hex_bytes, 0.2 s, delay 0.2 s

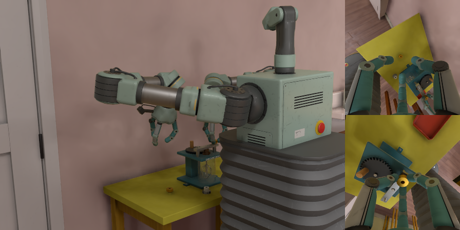R 165 479 1815, 0 100 0, 69 0 -72, 22, tips 0 -18 147, 16 10 146, -16 10 146. L -61 413 1605, -23 92 33, -61 -40 69, 45, tips 0 31 146, 26 -15 147, -27 -16 147. Base. Camera 661, -1 20 98, 100 3 0

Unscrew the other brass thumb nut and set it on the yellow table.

7F07FC7FD8018172C5F37800800800800800800800800800800800800800800800AE6800800800800800800800800800800800800
